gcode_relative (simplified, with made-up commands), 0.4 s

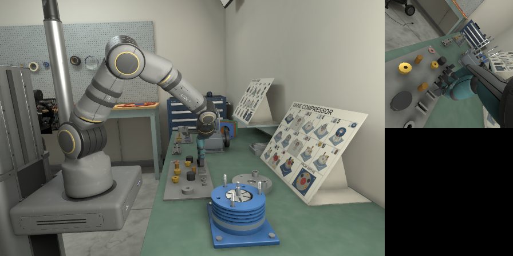R 409 219 82, 1 0 -100, -3 100 0, 0, tips 13 33 105, 20 47 105, 5 45 106. Base. Camera 363 -629 368, 2 98 -20, 100 -2 -4

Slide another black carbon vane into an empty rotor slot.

G91 G1 X25.5 Y-28.3 Z66.3 A0.5 B0.2 C-3.4 S0.1
